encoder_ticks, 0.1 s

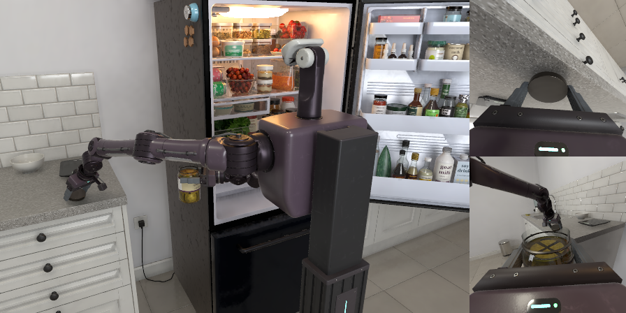R joints 32 10 -66 98 -2 -12 -147, 461 263 1034, 42 91 0, 91 -42 0, 83. L joints 89 45 -119 27 -39 9 121, 700 649 942, 51 35 -79, -56 83 0, 78. Torso joints 734. Camera -762 672 1572, 84 -43 -34, -46 -89 0
2411,2161,1292,3165,2021,1916,378,83,3065,2554,695,2355,1603,2145,3423,78,734

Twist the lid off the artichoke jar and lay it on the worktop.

2411,2161,1293,3167,2021,1915,379,73,3066,2561,698,2366,1606,2139,3423,76,734
